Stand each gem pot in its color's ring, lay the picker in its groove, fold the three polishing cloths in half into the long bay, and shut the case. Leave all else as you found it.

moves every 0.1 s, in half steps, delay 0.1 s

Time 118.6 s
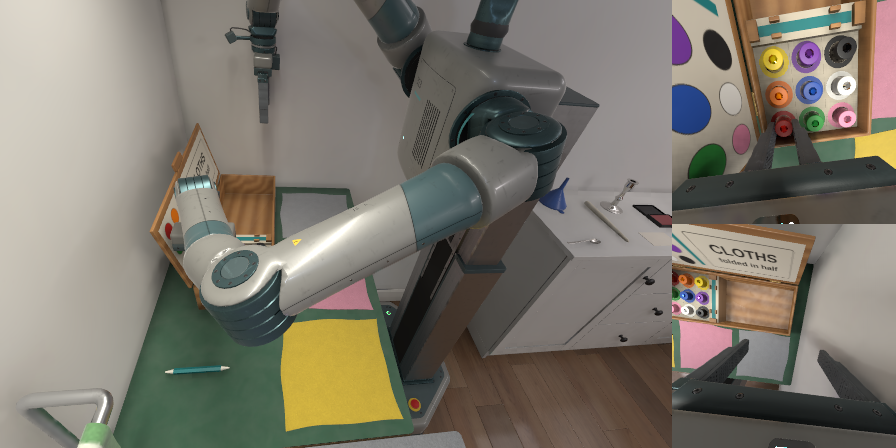C540 R457607501500600500487500599128e487483444 L441672386500600500599500513030e485586316

L502502502
hold
hold
hold
L502498500500500500510
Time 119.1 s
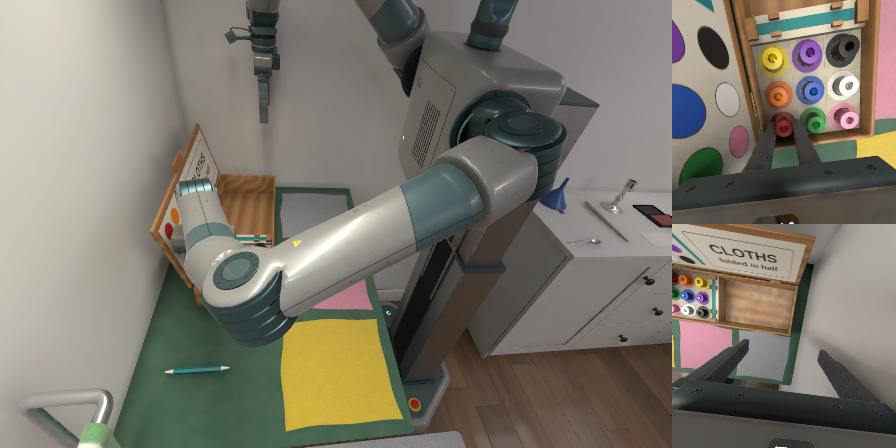C540 R457607501500600500487500599128e487483444 L442673386500600500599500513030e485587316

L502498500500500500507
hold
hold
hold
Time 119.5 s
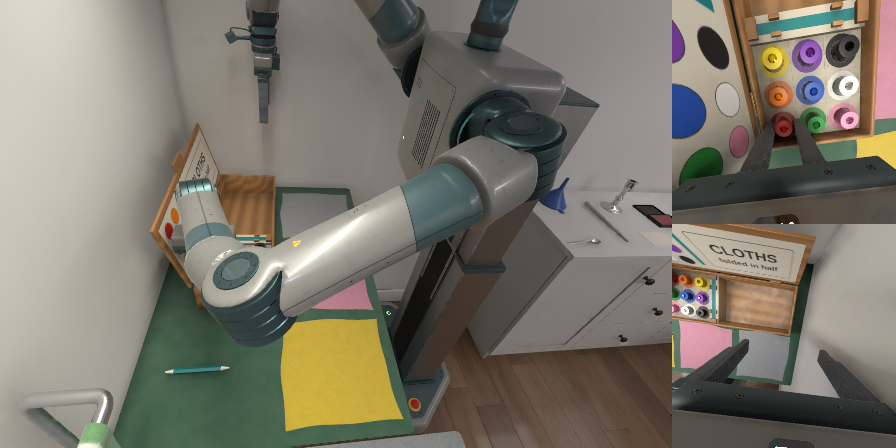C540 R457607501500600500487500599128e487483444 L442673386500600500599500513037e485587316

hold
L502476502
L504452499
L506430491500494500500
L508424478500486500500
L510438469500474500500
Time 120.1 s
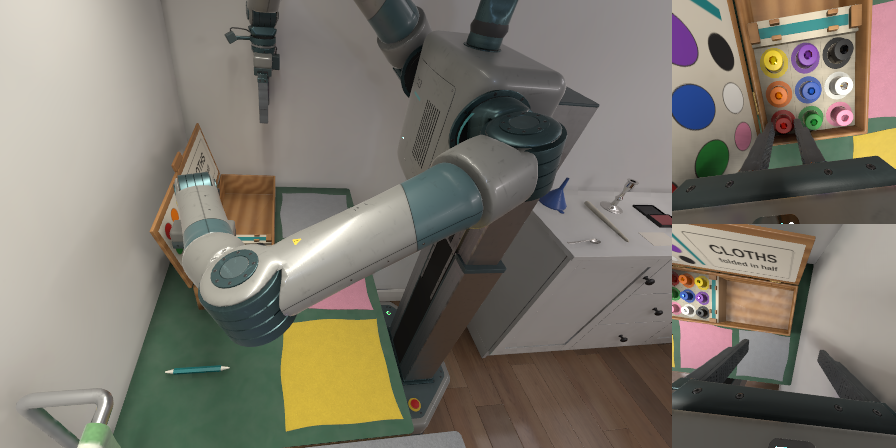C540 R457607501500600500487500599128e487483444 L442668386500600500599500514037e485585314

L510460461500462500500
L511478455500454500500
L510490451500450500500
L509494447500448500500
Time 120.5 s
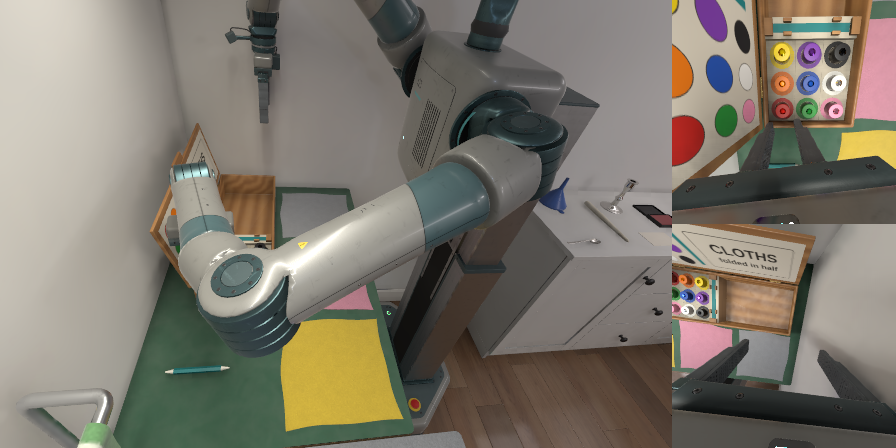C540 R457607501500600500487500599128e487483444 L443661381500600500595500530037e487581309

L511498447500448500500e523496462
L511498445500448498500e525498462
L511498447500448498500
L511498445500448500500
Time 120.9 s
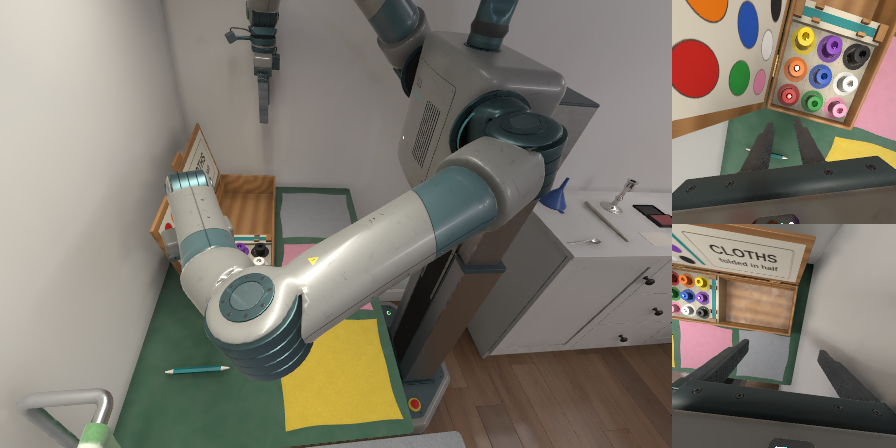C540 R457607501500600500487500599128e487483444 L444660373500600500584500555037e491581302

L511500445500448500500
L509500445500448500500
L509504447500448500500
L507508447500448500500
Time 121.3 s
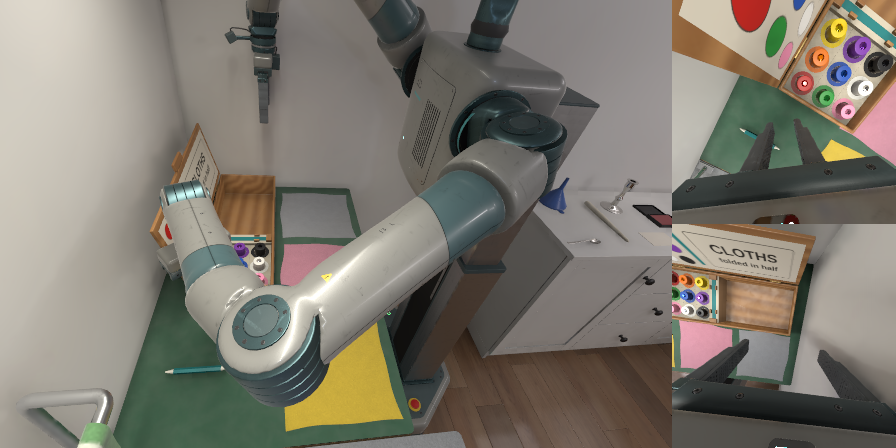C540 R457607501500600500487500599128e487483444 L446660364500600500566500575037e496582296

L505514446500448500500
L502520444500448500500
L500528441498448500500
L498534441498448500500
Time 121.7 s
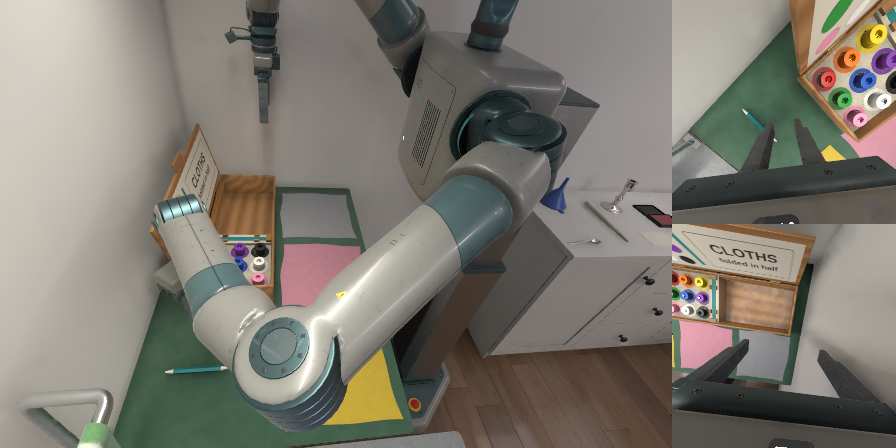C540 R457607501500600500487500599128e487483444 L446662356500600501542500591037e501583291

L495540440500448500500e523514483
L494542442500448500500
L494544444500448500500
L495548448500448500500
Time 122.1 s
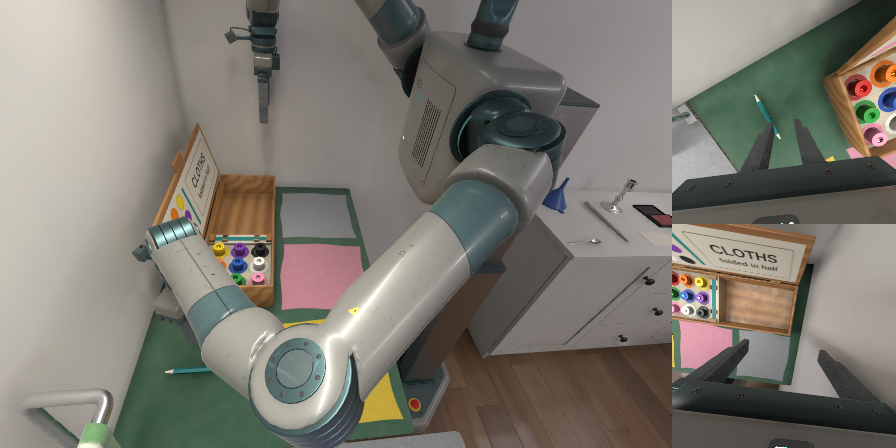C540 R457607501500600500487500599128e487483444 L445668347500600500516500599037e505586288

L497554456500452500500
L497572466500466500500
L499592476498480500500
L499590486
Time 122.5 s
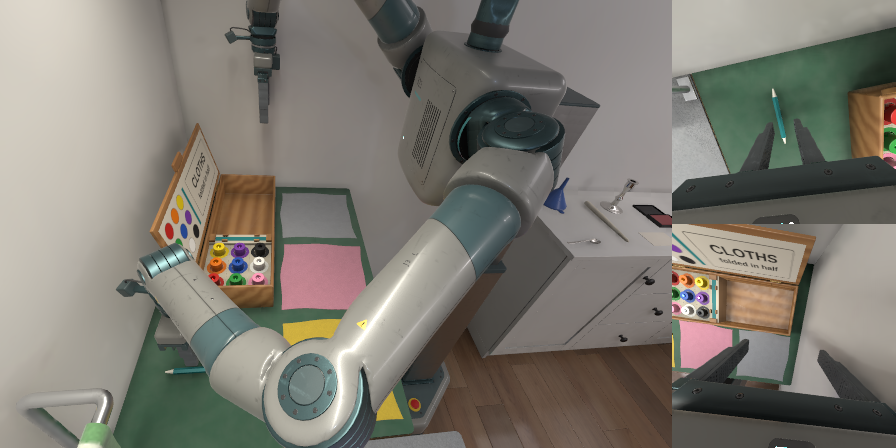C540 R457607501500600500487500599128e487483444 L445677339501600500491500600037e509589286

L501576494
L502546498
L502522500
L502506502500500502500
